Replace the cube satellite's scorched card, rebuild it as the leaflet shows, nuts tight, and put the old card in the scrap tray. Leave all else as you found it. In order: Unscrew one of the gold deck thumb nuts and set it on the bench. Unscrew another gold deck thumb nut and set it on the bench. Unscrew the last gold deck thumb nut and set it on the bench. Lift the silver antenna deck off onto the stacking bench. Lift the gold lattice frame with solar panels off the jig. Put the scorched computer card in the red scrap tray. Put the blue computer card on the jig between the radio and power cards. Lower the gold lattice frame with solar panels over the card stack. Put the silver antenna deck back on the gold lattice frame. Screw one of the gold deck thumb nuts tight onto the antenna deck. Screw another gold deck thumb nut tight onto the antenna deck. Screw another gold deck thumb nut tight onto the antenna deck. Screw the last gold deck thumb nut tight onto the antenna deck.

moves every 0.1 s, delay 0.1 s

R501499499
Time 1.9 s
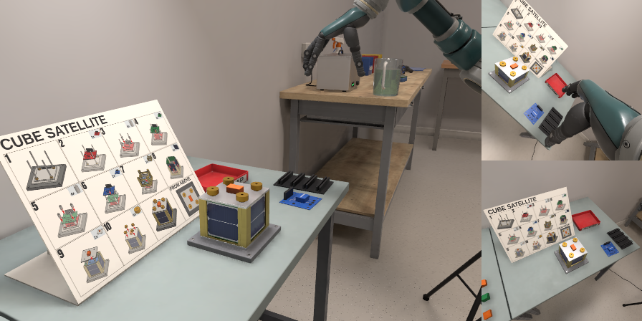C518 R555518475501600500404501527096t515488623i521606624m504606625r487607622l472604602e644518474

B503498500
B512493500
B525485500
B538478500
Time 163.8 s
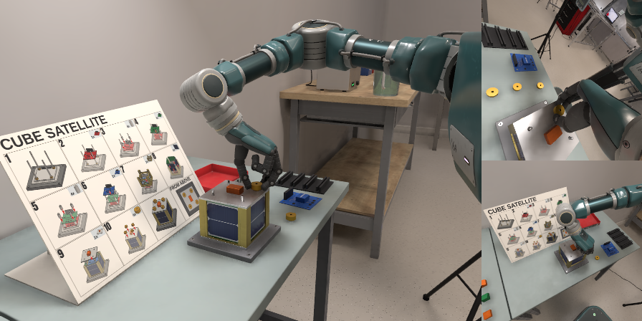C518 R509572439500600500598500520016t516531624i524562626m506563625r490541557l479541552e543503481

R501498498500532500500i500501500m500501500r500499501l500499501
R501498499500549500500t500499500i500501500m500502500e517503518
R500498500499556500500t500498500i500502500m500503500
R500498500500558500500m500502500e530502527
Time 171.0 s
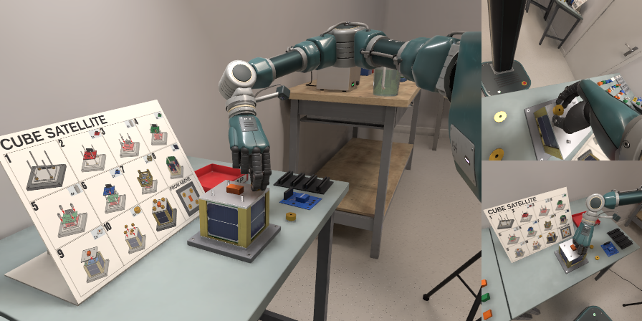C518 R510571439501600501515501401023t516528624i524566625m506565625r491540559l479540553e571504501

R500501498499528501500t499505500i500495500m500496500l500499506
R501502498499516500500t499505500i500495500m500496500r500500505
R501501499500507501500t500503499i499499499m500500499r500500501
Rt501509497i499497498m500498498r500500498l501501499
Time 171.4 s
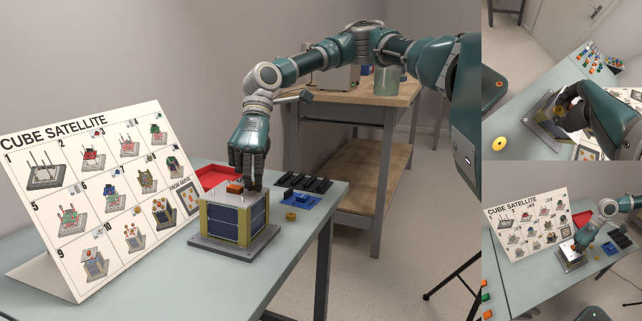C518 R510572439501600499472500404019t515529625i524563626m506563625r490540566l478539559e580503505

Rt503514496i499495498m500496498r500500497l501500497
R501500498500500500500t503514496i499494498m500495498r500500497l501500497
Ri499493498m500495498r500500497
Rr500500497l501500498
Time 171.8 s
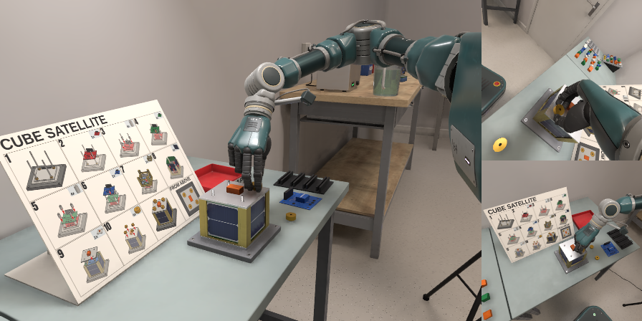C518 R510572439500600500470500405017t515531624i524563625m506563624r490540563l479539557e581503505

R501500498500493500500r500500497l500500498
R501500499501480500500r500500497l500500498
R500500499501466500500r500501497l500501498e474503491
R500500498501457500500
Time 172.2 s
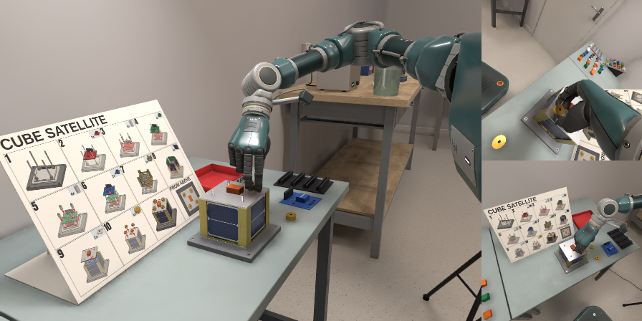C518 R510572439500600500481500402017t515531624i524563625m506562624r490540560l479539554e579504504

R501499498500452500500
R501499498500451500500m500496499r500501498l500501498e461502480
R501500498501451500500
R501499498501451500500
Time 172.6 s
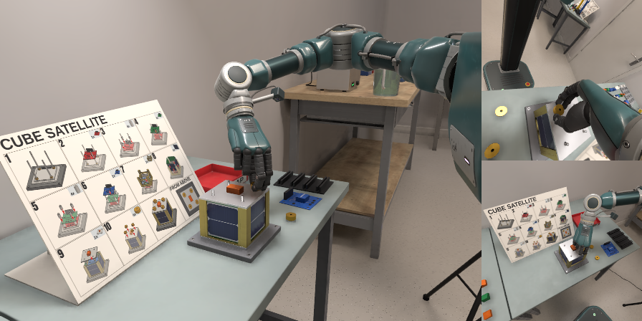C518 R509572439500600499543500410016t516531624i524563625m506562624r490541558l479540552e564505498

R501500498501450500500r499501499l500501499e466500475
R501500498501450500500
R501499498501450500500e472497475
R501499498501451500500
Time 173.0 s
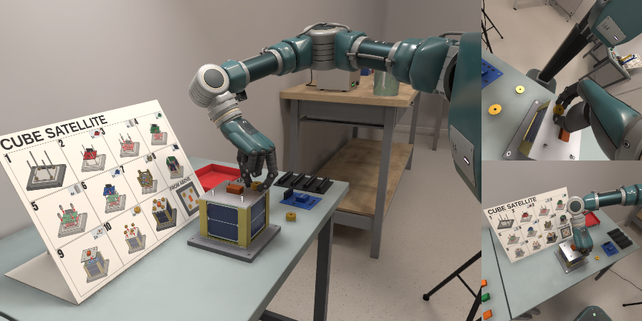C518 R509572439500600500591500458016t516531624i524563625m506562624r490542556l478542551e550505489

R501499499501453500500e482495481
R501500499501458500500
R501499499t500507498i499496499m500498499
R501499499500506500500t501500500i500500501m500499500e501500501
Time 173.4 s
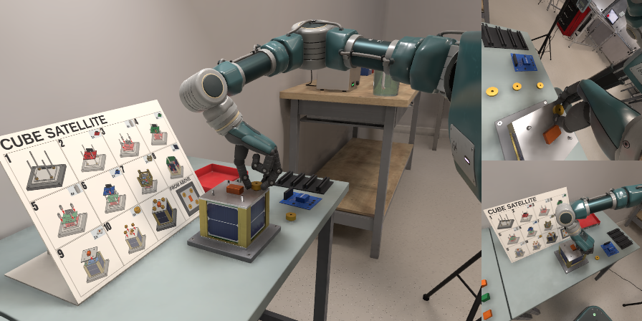C518 R509572438501600500598500522016t517531624i524563625m506562624r490542556l478542551e543503481

R501498500500533501500t500499500i500501500m500501500
R500498500500549501500t500499500i500502500m500502500e517503518
R500498500500557500500t500499500m500502500
R501498500500559500500e530502527
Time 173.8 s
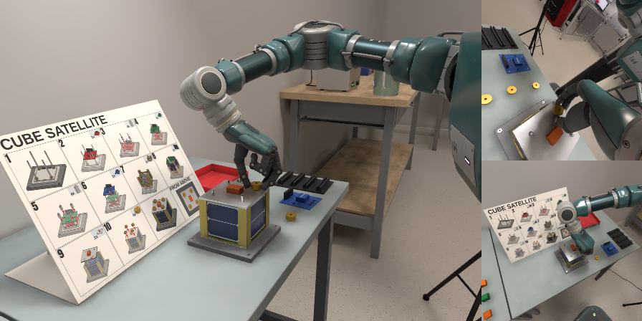C518 R509571439500600500600500491021t516528624i524565625m507564625r490542556l478542551e546504484

R501498500500560500500
R501499499499560500500m500501500e540501529
R500500499499560500500
R500499500499560501500e548498526
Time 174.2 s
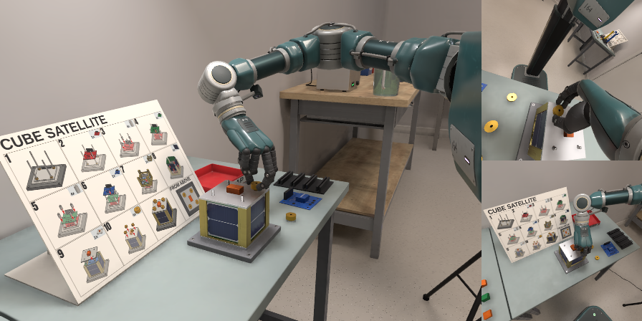C518 R510571439500600501561500421022t516528624i524566625m507565625r490542556l478542551e559505495

R501500500499555501500
R501500499499547501500r500500503l500499503
R501501498499535500500t499505500i500495500m500496501r500498510l501497509
R500501498499522500500m500501501e516495505
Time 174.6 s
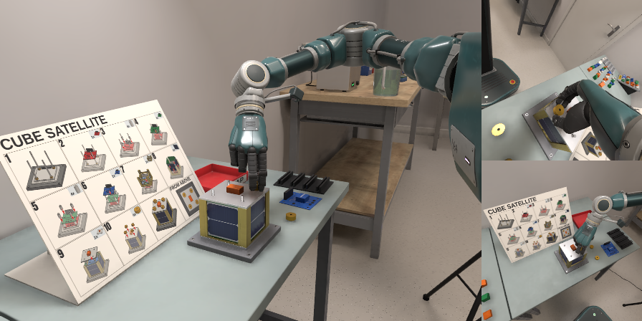C518 R510572439500600501491501400023t516528624i524566625m507566625r490542557l478542551e576504504

R500501498500504501500t499501500i499499500m499500500
R500500499500485501500t500506498i499499499m500498498r500500501l500501500
R500501499500468500500t501510497i499497498m500496498r500500497l501500497
R500500499500457500500i499495498m500496498l501500497
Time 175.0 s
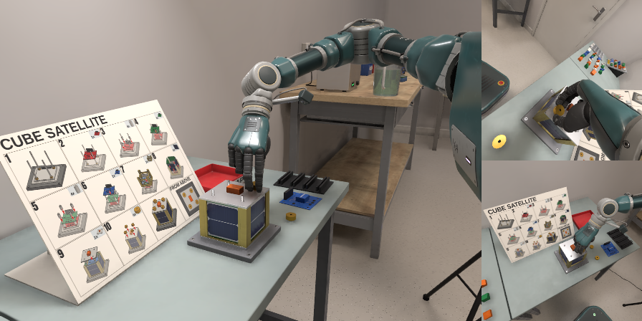C518 R510572439500600500481500402019t516530625i524564626m506565625r490540566l479539559e578503504

R500499498501452500500t500510497i499494498m500495498r500500497l501500497e462502483
R501499497501450500500t499511496r500500497l501500498
R501499497500449500500l500500498
R501499497500449500500t499512496i499493498m500494498r500501497l500500498e462501475
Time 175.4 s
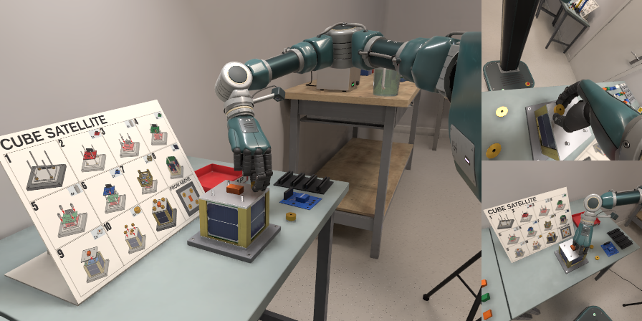C518 R509572439500600501542501409017t517532624i523563625m506564624r490540562l479539555e564505498

R501499497500450500500i499494499m500495499l500500498
R501499497501450500500r500501497l500501498e467496473
R501499497501450500500
R501499497501449500500e477494477
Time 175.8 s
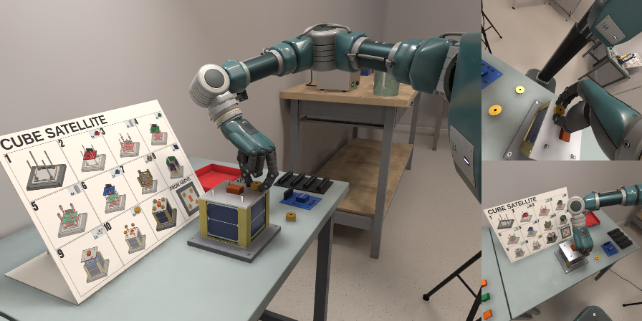C518 R509572439500600499590500457017t517531624i523563625m507563625r490541558l479540553e551505489

R501499497501452500500t498513496r500501499l500501499
R501499498501457500500
Rt499506498i500497499m500498499
R501498498500505500500t501500500i500499500m500499500r500499500l500499501e500499500
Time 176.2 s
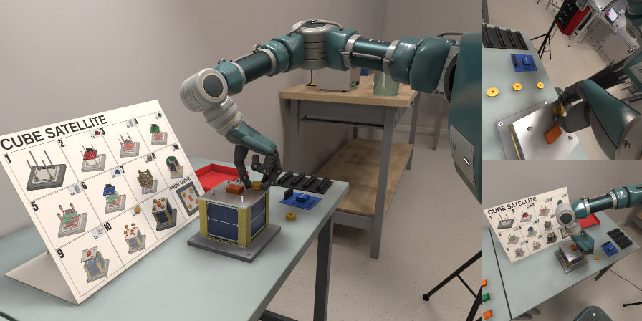C518 R509572439500600500598500520017t517531624i523563625m507563625r490542557l478541551e543503481

R501498498500532500500t500499500i500501500m500501500e508501509
R501498499500549500500t500499500i499502500m500502500
R501498499500556500500t500499500e524505524
R501498500500558500500
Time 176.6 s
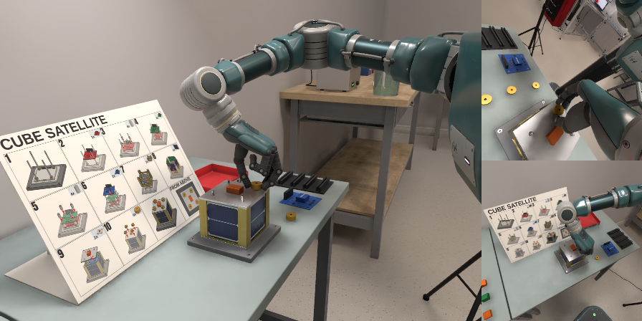C518 R509571438500600500599500490021t517529624i524565626m507565625r490541557l478540552e546504484

R501498501499559500500e534502528
R501499500499559500500
R501499500499559500500e544500528
R501500499499559500500
